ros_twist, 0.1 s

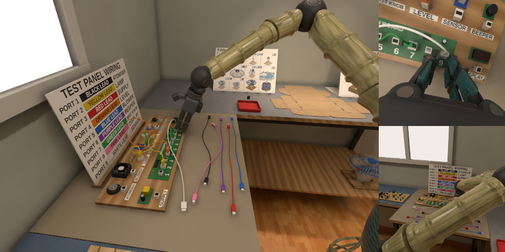R 758 -404 33, 35 2 -94, 4 -100 -1, 23. Camera 600 305 462, 15 -85 -51, -98 -17 0

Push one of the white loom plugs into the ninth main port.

twist: {linear: {x: 0.001, y: 0.001, z: 0.000}, angular: {x: 0.00, y: 0.00, z: 0.00}}
gripper: {position: 0.030}
